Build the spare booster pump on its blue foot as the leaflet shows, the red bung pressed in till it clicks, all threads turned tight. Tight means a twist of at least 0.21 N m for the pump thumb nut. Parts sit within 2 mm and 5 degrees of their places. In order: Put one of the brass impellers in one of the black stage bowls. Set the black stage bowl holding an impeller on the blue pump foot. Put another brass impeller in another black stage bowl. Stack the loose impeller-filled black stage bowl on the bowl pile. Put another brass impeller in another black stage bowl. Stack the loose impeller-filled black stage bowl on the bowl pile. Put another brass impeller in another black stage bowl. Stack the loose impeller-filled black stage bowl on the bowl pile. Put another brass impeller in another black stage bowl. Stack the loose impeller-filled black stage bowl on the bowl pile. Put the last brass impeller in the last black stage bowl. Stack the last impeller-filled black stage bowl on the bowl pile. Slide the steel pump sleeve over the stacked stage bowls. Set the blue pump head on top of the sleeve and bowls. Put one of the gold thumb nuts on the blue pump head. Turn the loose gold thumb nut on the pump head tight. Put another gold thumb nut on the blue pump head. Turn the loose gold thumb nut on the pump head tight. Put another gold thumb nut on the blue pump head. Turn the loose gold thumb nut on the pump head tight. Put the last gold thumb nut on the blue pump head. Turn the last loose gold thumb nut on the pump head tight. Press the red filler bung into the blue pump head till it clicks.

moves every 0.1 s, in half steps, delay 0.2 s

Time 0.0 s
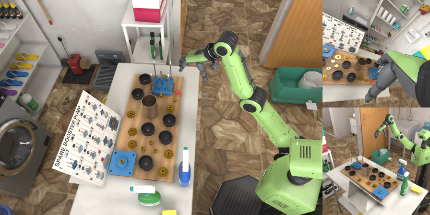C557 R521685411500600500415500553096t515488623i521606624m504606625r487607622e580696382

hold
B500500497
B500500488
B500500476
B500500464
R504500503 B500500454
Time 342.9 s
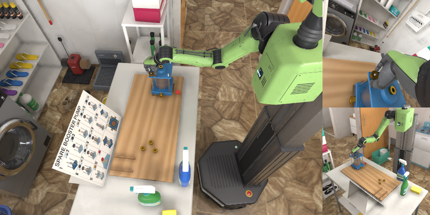C557 R469745467500600500423500564019t516524625i515572626m506543574r490541566e560714459

hold
R500498500504494498500
R496500497506486495500
R496500496510480493500
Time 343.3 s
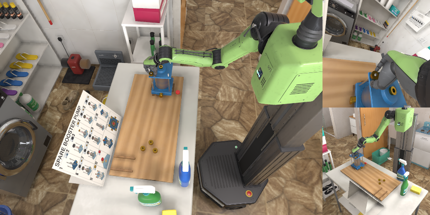C557 R469745467500600500423500564020t515523624i515572626m506543574r490541566e560714459

R497500495513474491500
R500500496516468492500
R500502496516468492500
R499502494516470492500
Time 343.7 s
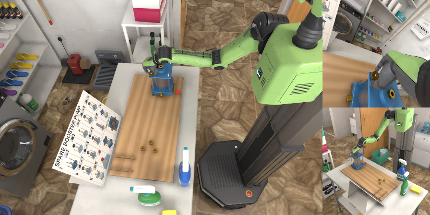C557 R468745467505600507415500552020t515523624i515572626m506543574r490541566e559714458

R497502495514474493500t500499500
R499502498510482497500
R500502500506490499500
R502502499
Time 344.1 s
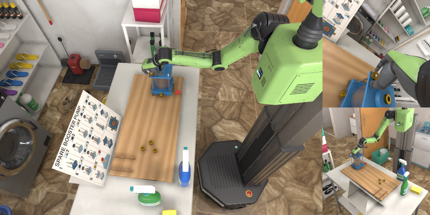C557 R468745467507598520405500532020t515523624i515572626m506543574r490541566e559714457

hold
R500500500500500500500
Rt500508500i500491500
Rt500502499i500496499
Rt501510498i501489498m500500498r500500499
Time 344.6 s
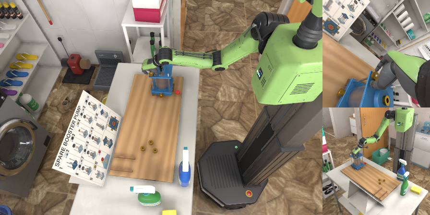C557 R468745466507597523404500527020t515523624i515572626m506543574r490541566e560714457

Rt502517495i503483494m500500497r500500497
R500500500t502522494i503478493
Rm500500497r500500497
R500500500498502501500m500500497r500500497
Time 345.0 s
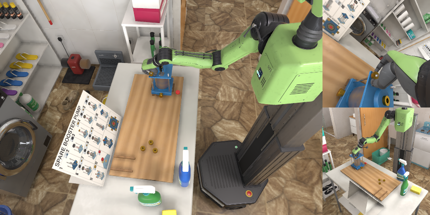C557 R468745467507597523404500527011t515528623i516565625m506544573r490541565e560714457

R500500500496508502500m500500497
R501500502492516502500m500500497r500500497
R499500503488522504500m500500497r500501497
R502500504486526507500
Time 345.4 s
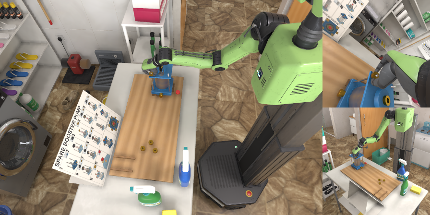C557 R468745466507598521405500531010t514529624i515564625m506544569r490541560e559714457

R502498504486528507500m500500497r500501498
R502500504486530507500
R502500504485530510500t504520494m500500497r500501498
R504500503486530512500
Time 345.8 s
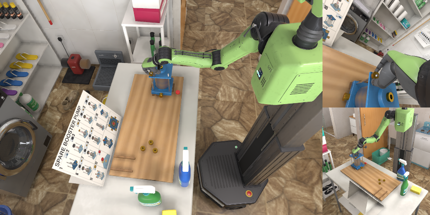C557 R468745467505599509413500549010t513529624i515564625m506544565r490542557e559714457

R504500503486528512500m500501499
R504500503486528512500
R504500503487528513500
R505500502486526516500
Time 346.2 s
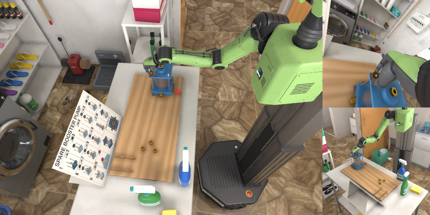C557 R468745467499600499424500565010t514530624i515565625m506544563r490543556e560714458

R505500502486526516500
R506500504487524518500
R505502502486522521500
R507502501486520521500
